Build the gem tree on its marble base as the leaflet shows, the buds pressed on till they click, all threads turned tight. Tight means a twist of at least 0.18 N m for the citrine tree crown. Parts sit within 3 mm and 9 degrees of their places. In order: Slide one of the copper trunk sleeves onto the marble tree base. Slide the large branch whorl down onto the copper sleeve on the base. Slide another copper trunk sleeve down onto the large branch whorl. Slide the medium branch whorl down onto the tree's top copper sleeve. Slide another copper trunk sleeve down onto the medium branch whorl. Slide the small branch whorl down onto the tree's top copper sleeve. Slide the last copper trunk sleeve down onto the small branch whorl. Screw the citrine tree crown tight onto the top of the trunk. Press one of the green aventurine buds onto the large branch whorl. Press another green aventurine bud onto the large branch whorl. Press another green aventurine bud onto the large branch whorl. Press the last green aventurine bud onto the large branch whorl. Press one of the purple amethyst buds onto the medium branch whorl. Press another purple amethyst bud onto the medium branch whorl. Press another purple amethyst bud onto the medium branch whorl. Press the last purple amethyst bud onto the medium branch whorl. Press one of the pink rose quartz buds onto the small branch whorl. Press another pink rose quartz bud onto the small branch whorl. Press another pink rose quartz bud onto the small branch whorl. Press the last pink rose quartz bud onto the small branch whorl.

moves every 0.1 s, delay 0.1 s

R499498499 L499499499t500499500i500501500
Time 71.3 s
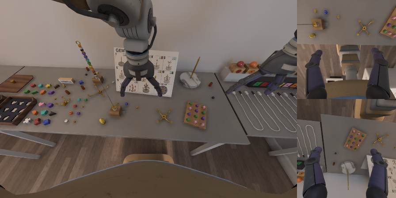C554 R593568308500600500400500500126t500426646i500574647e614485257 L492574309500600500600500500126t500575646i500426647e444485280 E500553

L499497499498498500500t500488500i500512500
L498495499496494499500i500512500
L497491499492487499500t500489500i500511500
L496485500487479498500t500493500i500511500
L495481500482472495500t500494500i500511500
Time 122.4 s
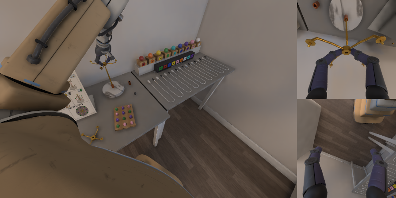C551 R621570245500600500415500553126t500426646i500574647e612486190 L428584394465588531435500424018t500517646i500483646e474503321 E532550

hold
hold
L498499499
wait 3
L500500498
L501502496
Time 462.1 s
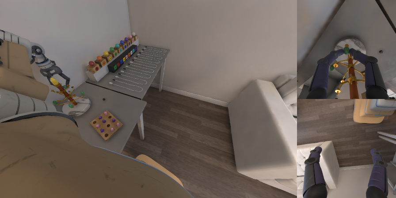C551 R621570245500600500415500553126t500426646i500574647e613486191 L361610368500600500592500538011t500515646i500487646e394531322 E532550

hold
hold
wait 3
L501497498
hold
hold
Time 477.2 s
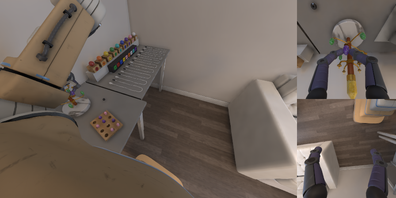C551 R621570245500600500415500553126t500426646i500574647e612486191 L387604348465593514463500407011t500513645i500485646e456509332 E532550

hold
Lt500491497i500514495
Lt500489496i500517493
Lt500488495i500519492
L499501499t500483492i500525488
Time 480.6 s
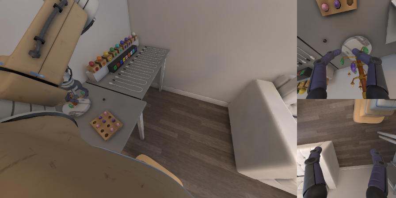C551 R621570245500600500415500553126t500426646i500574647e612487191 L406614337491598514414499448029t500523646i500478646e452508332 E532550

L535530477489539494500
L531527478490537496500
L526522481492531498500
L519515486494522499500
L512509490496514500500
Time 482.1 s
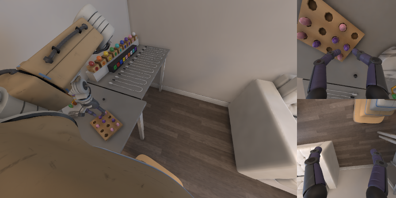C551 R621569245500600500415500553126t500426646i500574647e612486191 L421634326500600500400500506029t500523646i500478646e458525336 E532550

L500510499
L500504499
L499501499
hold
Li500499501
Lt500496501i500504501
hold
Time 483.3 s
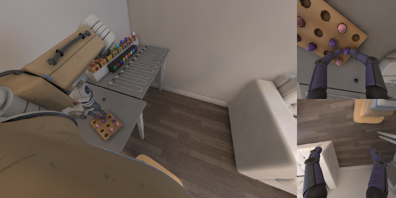C551 R621569245500600500415500553126t500426646i500574647e612486191 L421637326500600500400500506019t500515647i500480647e457528336 E532550

Lt500494500
Lt500496498i500506498
Lt500490495i500517494
Lt500484491i500525489
Lt500483491i500524489
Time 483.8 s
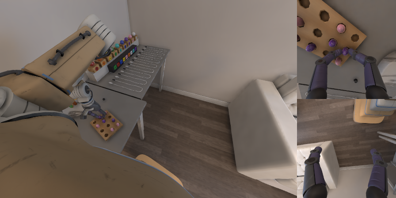C551 R621569245500600500415500553126t500426646i500574647e612486191 L421637326499600500400499505011t500512646i500483646e458528336 E532550

L501499499t500482491i500524489
hold
hold
Lt500488495i500517494
Lt500493497i500510497
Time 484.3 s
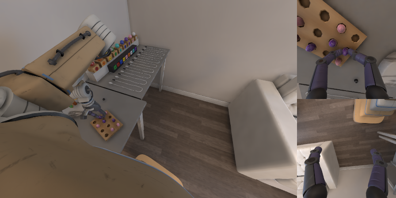C551 R621569245500600500415500553126t500426646i500574647e612486191 L421637326500600500400500506011t500511645i500483646e458528336 E532550

hold
L499495499
L499490500
L496482502500502500500
L490475504500505500500
L482468506499511500500
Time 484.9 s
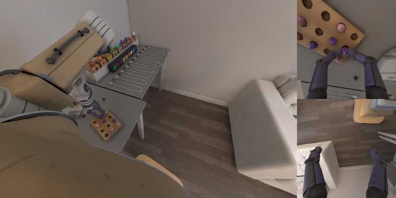C551 R621569245500600500415500553126t500426646i500574647e612486191 L419630327500600500400500509011t500511645i500483646e457522336 E532550

L474464507499516500500
L467460504499522500500t500491497i500512496
L463459499500525500500t500490496i500515494
L462456494500527500500t500488495i500518493
L461454489500529500500t500486493i500520491
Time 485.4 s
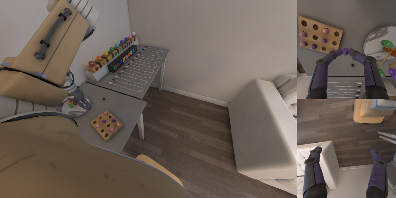C551 R621569245500600500415500553126t500426646i500574647e612486191 L402609329500600499412500548011t500511646i500483646e446507333 E532550

L461455488501530500500t500484492i500522490
L460457490501530500500t500483491i500525488
L457462496500532500500
L454468503500535500500
L451475511500538500500
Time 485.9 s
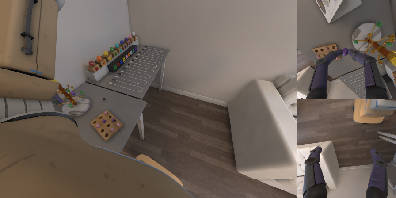C551 R621569245500600500415500553126t500426646i500574647e612486191 L383589326500600500448500586010t500510645i500484646e430497327 E532550

L449482518500539500500
L452490523501537500500
L459497527501533500500
L473508531501524500500
L486518534501515501500
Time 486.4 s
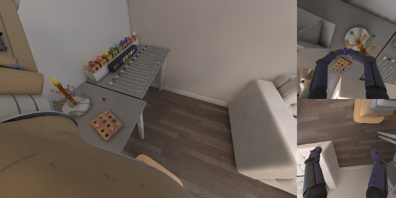C551 R621569245500600500415500553126t500426646i500574647e613486191 L358585339502600499516501599010t500510645i500484646e406502321 E532550

L497524534
L504527532
L505521523502499501500
L503512514
L502504506
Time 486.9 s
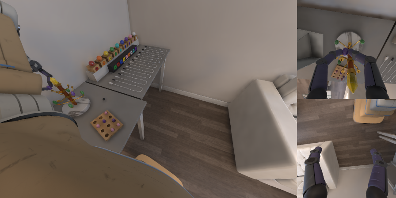C551 R621569245500600500415500553126t500426646i500574647e613486191 L358597353501600499521501598010t500510645i500484646e402512322 E532550

Lt500489496i500518493
Lt500494498i500511496
hold
hold
Lt500492497
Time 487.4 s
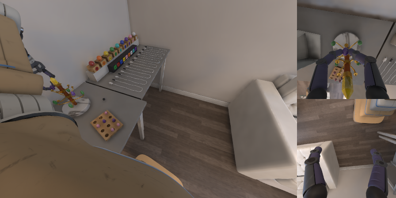C551 R621569245500600500415500553126t500426646i500574647e613486191 L358597354501600500521500598011t500512646i500484646e402512323 E532550

L501498498
hold
L501498498
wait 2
L499503500
L499508501
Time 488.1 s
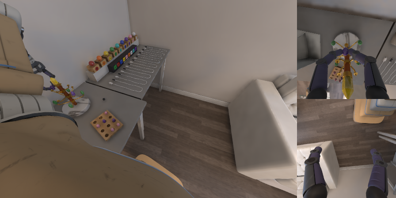C551 R621569245500600500415500553126t500426646i500574647e612486191 L358598354500600500521500598011t500512646i500484646e402513323 E532550

L499508500
L500507499
L501506498
L501506498
L500505499
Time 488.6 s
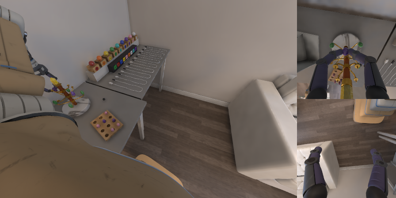C551 R621569245500600500415500553126t500426646i500574647e613486191 L358603355501600500521500598011t500512646i500484646e402516324 E532550

L500504499
hold
Lt500491496i500512496
Lt500489495i500514495
Lt500487494i500517493
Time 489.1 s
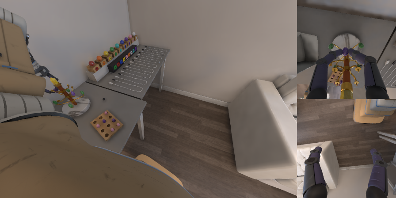C551 R621569245500600500415500553126t500426646i500574647e612486191 L357604355500600500521500598011t500511646i500484646e401517324 E532550

L500501498t500483492i500523489
L500504498t500475486i500535480
L500507498t500471482i500540475
L501506498
L501505498500500500500
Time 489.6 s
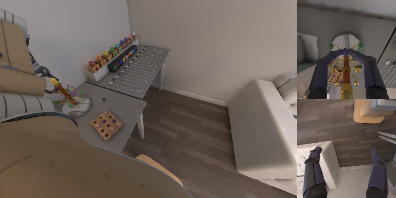C551 R621569245500600500415500553126t500426646i500574647e612486191 L357605355500600500521500598009t500510645i500484645e401517325 E532550

L500500498
L500495497
L500494497
hold
hold
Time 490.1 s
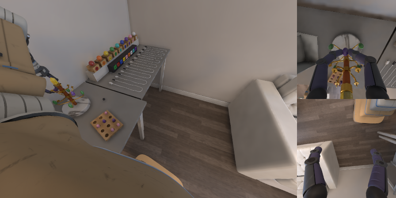C551 R621569245500600500415500553126t500426646i500574647e613486190 L358604354500600500521500598009t500510645i500485645e402516324 E532550

L501495498t500478487i500531483
Lt500492497i500512496
Lt500501500i500499500
Lt500503500i500497500
Lt500504499i500495499
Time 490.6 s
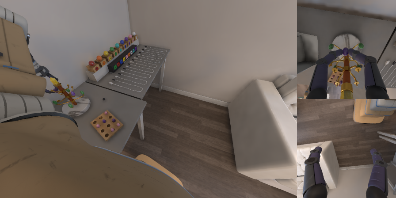C551 R621569245500600500415500553126t500426646i500574647e613486191 L358604355500600500521500598014t500514646i500483645e402516324 E532550

Lt500510499i500491500
Lt500510500i500494501
Lt500506501i500498502
Li500501501
hold
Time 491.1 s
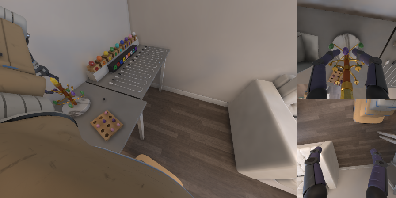C551 R621569245500600500415500553126t500426646i500574647e613486191 L358604355500600500521500598029t500523646i500477646e402516324 E532550

hold
hold
L500494498500499500500
L501488497500497500500
L502478492500492500500
L503469486500485501500
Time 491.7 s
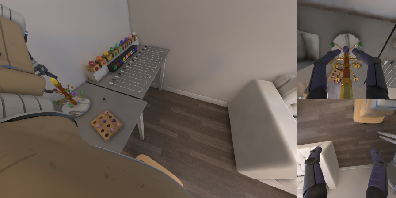C551 R621569245500600500415500553126t500426646i500574647e613486191 L358599353500600500515500599029t500523646i500477646e403513324 E532550

L505460479500475501500
L508454473500468502500e522459491
L515458470499465503500
L524465468498463504500
L534479471497465504500
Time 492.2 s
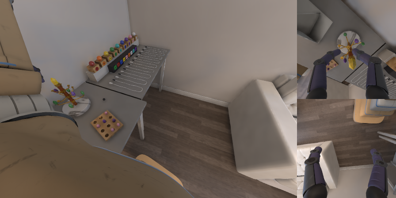C551 R621570245500600500415500553126t500426646i500574647e613486191 L366578339494600499453499588029t500523646i500477646e418494321 E532550

L543491473495468504500
L547505478495472504500
L548517483495475504500
L549528487495477502500
L547534490496479501500
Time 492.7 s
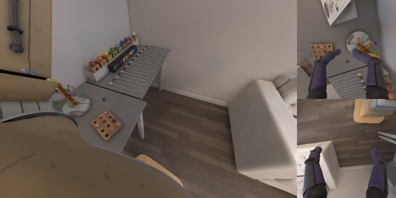C551 R621570245500600500415500553126t500426646i500574647e612486191 L389584330491599488419499559029t500523646i500477646e445493324 E532550

L544536492496481501500
L544536492497481501500
L543537492497482501500e524517505
L541539491497483500500
L538541490497485500500
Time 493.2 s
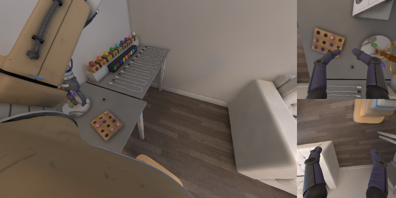C551 R621570245500600500415500553126t500426646i500574647e612487191 L415608325494597478403500524029t500523646i500477646e460504328 E532550

L535543489498486500500
L531541489498488500500
L525534491498490500500
L517524494499493500500
L510515496500496499500
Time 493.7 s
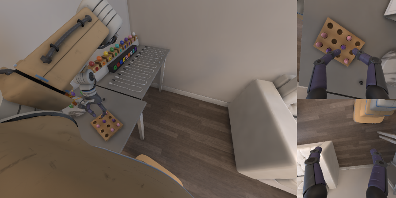C551 R621570245500600500415500553126t500426646i500574647e612487191 L429626320498597474400499506029t500523646i500477646e467518331 E532550

L505506497
hold
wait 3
L499499500
L498499500
L498499500
